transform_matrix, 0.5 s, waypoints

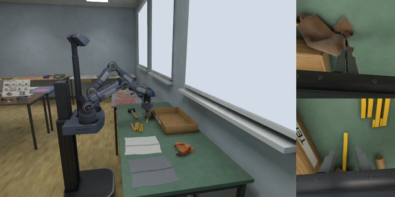R 593 58 88, 0 4 -100, -99 14 1, 41. L 597 326 143, 39 0 -92, -3 100 -1, 2. Base. Camera 312 -1622 688, 17 95 -25, 99 -17 0
right matrix: -0.143 -0.990 -0.003 0.593 -0.989 0.143 0.037 0.058 -0.036 0.008 -0.999 0.088; gripper: 0.041
left matrix: -0.918 -0.030 0.394 0.597 -0.031 1.000 0.005 0.326 -0.394 -0.008 -0.919 0.143; gripper: 0.002
base: 0.000 0.000 0.000

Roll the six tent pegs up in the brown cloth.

right matrix: -0.241 -0.971 -0.001 0.604 -0.971 0.241 0.002 0.099 -0.002 0.002 -1.000 0.053; gripper: 0.034
left matrix: -0.919 -0.030 0.394 0.597 -0.031 1.000 0.005 0.326 -0.394 -0.008 -0.919 0.143; gripper: 0.006
